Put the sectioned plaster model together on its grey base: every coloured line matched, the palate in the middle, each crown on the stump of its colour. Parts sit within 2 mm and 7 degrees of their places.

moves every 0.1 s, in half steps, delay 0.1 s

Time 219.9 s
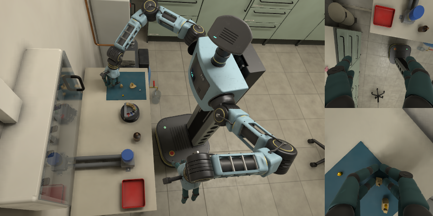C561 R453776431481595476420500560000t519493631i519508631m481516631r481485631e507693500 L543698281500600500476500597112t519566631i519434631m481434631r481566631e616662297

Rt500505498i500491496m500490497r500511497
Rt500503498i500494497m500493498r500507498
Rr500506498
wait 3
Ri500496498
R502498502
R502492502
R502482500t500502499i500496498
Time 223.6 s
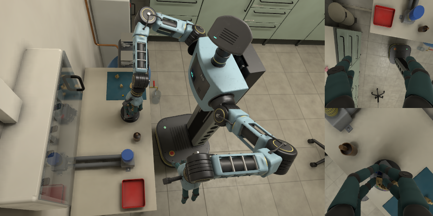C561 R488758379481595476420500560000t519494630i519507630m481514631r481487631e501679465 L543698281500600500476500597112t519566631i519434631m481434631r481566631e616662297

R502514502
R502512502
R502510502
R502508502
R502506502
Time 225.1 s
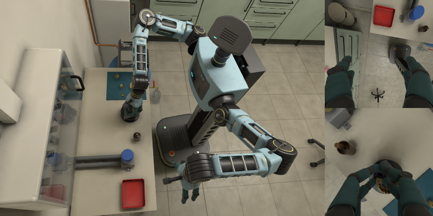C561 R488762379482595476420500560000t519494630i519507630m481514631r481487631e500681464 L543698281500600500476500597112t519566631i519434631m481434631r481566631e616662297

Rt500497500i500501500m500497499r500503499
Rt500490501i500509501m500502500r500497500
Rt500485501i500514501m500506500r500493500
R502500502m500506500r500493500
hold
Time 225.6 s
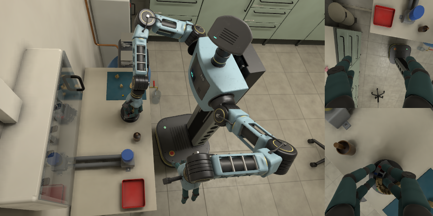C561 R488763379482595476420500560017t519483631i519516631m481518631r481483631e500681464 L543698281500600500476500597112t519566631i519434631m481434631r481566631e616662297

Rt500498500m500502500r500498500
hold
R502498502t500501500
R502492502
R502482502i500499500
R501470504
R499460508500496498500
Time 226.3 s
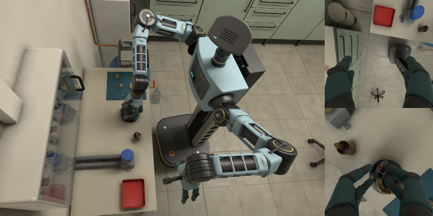C561 R488762379482595476420500560025t519479631i519521631m481521631r481479631e500681464 L543698281500600500476500597112t519566631i519434631m481434631r481566631e616662297

R493458521502486498500
R486464538503474496500
R478474559505458497500
R471484578507444497500
R467494592509434497500
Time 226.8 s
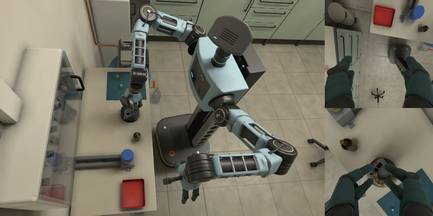C561 R486755383486596475414500550024t519480631i519520631m481521631r481479631e501680470 L543698281500600501476500597112t519566631i519434631m481434631r481566631e616662297

R466502600509428497500
R465510604511426498500e511524571
R465516606511424498500
R464522608512424500500
R464528608512424502500
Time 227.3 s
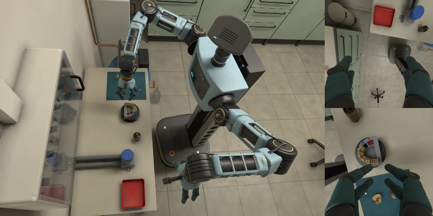C561 R480755402499597477400500506024t519480631i519520631m481521631r481479631e503684486 L543698281500600500476500597112t519566631i519434631m481434631r481566631e616662297

R467538606512426502500
R470546600510430502500
R474554585508442503500
R481556566506456503500
R489548541506472503500
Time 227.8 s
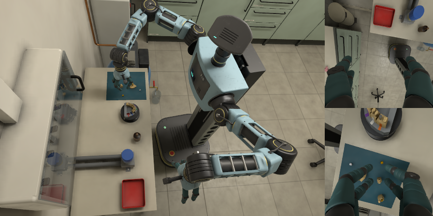C561 R473763422507599485409500459024t519480631i519520631m481521631r481479631e505690495 L543698281500600500476500597112t519566631i519434631m481434631r481566631e616662297

R494536523
R498522510
hold
R502504502500498500500
hold
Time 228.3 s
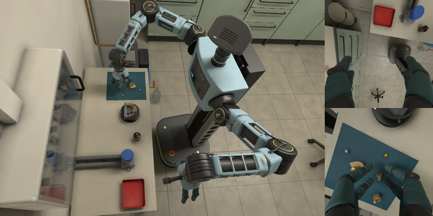C561 R472770427508599488414500448024t519480631i519520631m481521631r481479631e505693497 L543698281500600500476500597112t519566631i519434631m481434631r481566631e616662297

hold
hold
R502508502
R502518500500498502500e497500493
R502528500
R502530500
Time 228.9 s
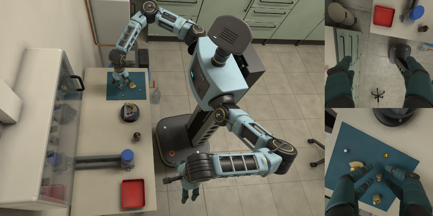C561 R472771427508599488415500448024t519480631i519520631m481521631r481479631e505694496 L543698281500600500476500597112t519566631i519434631m481434631r481566631e616662297

R502526502
R502520502t500506500i500494500m500495500r500506500
hold
Rt500506500m500495500r500506500
Rt500506500i500494500m500495500r500506500
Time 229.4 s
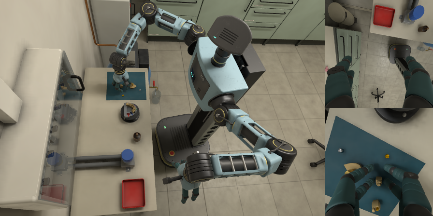C561 R472776427507599488415500447017t519484631i519517631m481518631r481483631e505695495 L543698281500600500476500597112t519566631i519434631m481434631r481566631e616662297

Rt500506500i500494500m500495500r500506500
Rt500506500i500494500m500499500r500501500
Rt500506500i500494500
Rt500505500i500494500
Rt500502499i500498499m500496499r500506498
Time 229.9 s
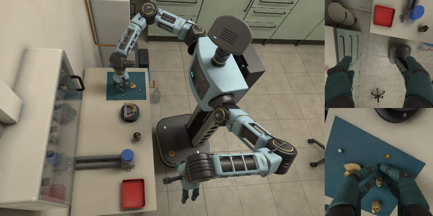C561 R472776427507599488415500447001t519492631i519509631m481515632r481486632e505695495 L543698281500600500476500597112t519566631i519434631m481434631r481566631e616662297

Rt500504497i500494496m500490497r500511496
Rt500503498i500495497m500492497r500510497
Rt500502499i500496498m500493498r500507498
hold
hold
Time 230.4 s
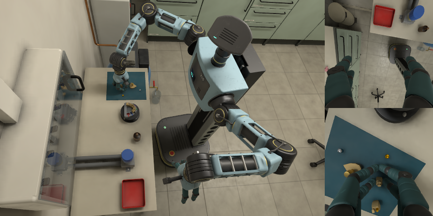C561 R472776427507599488415500447000t519494631i519507630m481514631r481487632e505695495 L543698281500600500476500597112t519566631i519434631m481434631r481566631e616662297

R502498502r500507497
R502492502
R502480500500502500500
R503462494500506500500
R507444485500516500500
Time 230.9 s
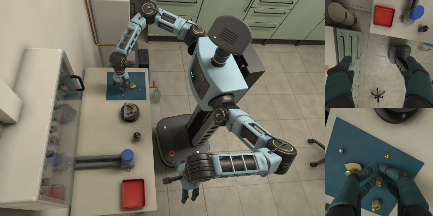C561 R472775427507599488415500447000t519494631i519507630m481515632r481487632e505695495 L543698281500600500476500597112t519566631i519434631m481434631r481566631e616662297

R512430465500532500500
R515424444500550500500
R520430426500564500500
R522438416500572500500e486460449
R524448415498576500500e485462441
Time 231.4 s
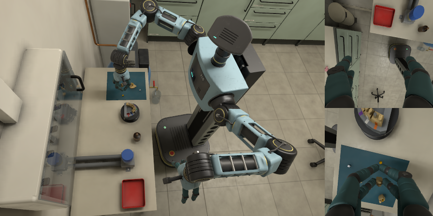C561 R474762418504599487404500472000t519494631i519507630m481515632r481487631e504689493 L543698281500600500476500597112t519566631i519434631m481434631r481566631e616662297

R524456415498578500500e488462439
R524464415498578500500e489466431
R524470417500578500500
R524474417500578500500
R523478419498580500500
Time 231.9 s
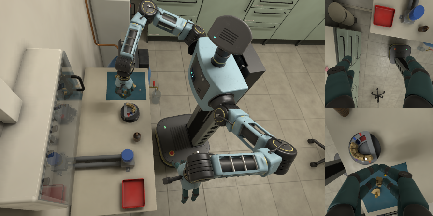C561 R478754401497599487403500524000t519494631i519507630m481515632r481487631e502682481 L543698281500600500476500597112t519566631i519434631m481434631r481566631e616662297

R525484421498580500500t500501499i500497499
R525492423498578502500
R524500427500576502500
R523508431500570502500
R521520443498558500500
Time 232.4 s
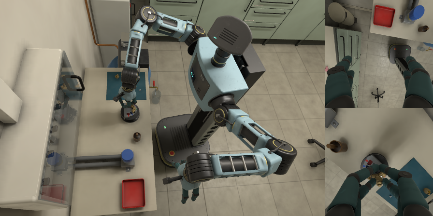C561 R482752385490599491428500569000t519493630i519507631m481515632r481487631e501678465 L543698281500600500476500597112t519566631i519434631m481434631r481566631e616662297

R517532458498544500500
R512534478498528500500
R506532491
hold
hold
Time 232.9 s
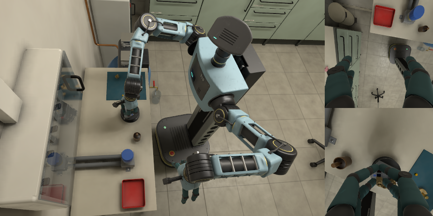C561 R484758378489599493447500585000t519493630i519507631m481515632r481487631e502680454 L543698281500600500476500597112t519566631i519434631m481434631r481566631e616662297

hold
R502500502
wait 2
R502504502503500505500
R504508501507500507500
R504512501
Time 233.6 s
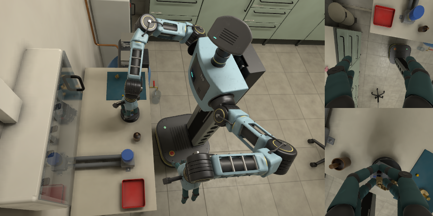C561 R484759378488599494447499585000t519493630i519507631m481515632r481487631e501680454 L543698281500600500476500597112t519566631i519434631m481434631r481566631e616662297

R504512501e503500482
R502512502e502500488
R502510502
R502508502
R502508502
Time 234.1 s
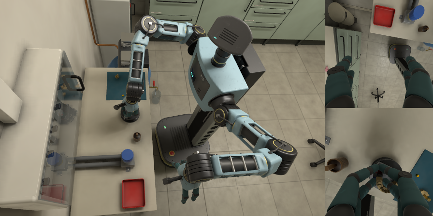C561 R484762378486599496447496585000t519493630i519507631m481515632r481487631e502680451 L543698281500600500476500597112t519566631i519434631m481434631r481566631e616662297

hold
hold
hold
hold
R502502502
R502504502m500494498
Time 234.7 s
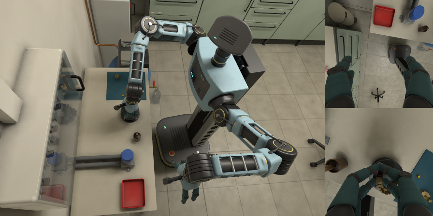C561 R484763378486599496447496585000t519493630i519507631m481515632r481487631e502680451 L543698281500600500476500597112t519566631i519434631m481434631r481566631e616662297

R502504502t500498500i500501499m500496498r500503498
Rt500491501i500508500m500502499r500497499
Rt500487501i500513501m500505500r500493500
R502500502i500512501m500506500r500493500
hold
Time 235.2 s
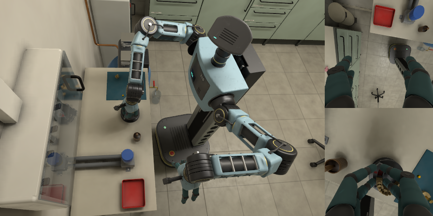C561 R484763378486599496447496585010t519486631i519513631m481516631r481485631e502681451 L543698281500600500476500597112t519566631i519434631m481434631r481566631e616662297

Rt500497500
Rm500501500
R502498502
R502490502
R502480502
R501468504500502500500
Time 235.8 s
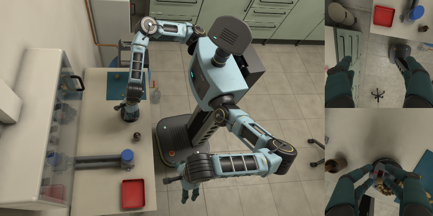C561 R484763378486599496447496585025t519479631i519520631m481521631r481479631e502681451 L543698281500600500476500597112t519566631i519434631m481434631r481566631e616662297

R499462508500504500500
R495462519500516502500
R491470531497530504500
R484476548497548506500
R480482562497562506500
